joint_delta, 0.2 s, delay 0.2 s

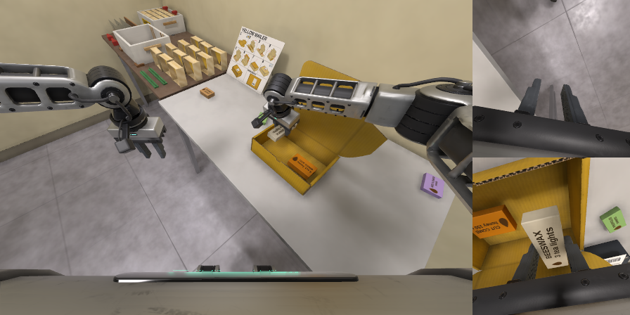R joints 77 25 -94 80 -123 86 -71, 550 -174 116, 26 -31 -91, 77 64 0, 40. L joints 102 55 -117 113 -91 72 -124, 400 240 161, 0 0 -100, 0 100 0, 34. Torso joints 457. Base. Head 0 54. Camera 113 0 540, 58 0 -81, 0 -100 0

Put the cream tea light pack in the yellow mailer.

R448474476440466439507494 B500500500
